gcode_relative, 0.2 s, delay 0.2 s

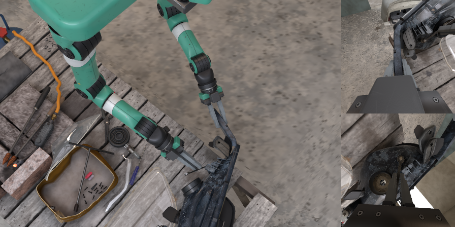R 400 -111 957, 80 22 -55, 24 72 65, 8. L 349 81 947, 72 -25 -65, -31 -95 1, 22. Base. Camera 650 -521 2559, -26 28 -92, 72 70 1

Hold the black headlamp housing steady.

T1 G91 G1 X-2.6 Y-7.4 Z-5.4 A6.1 B0.1 C-2.7 S0.3
T2 G91 G1 X-1.0 Y-0.1 Z0.7 A-0.6 B0.2 C-0.1 S12.5
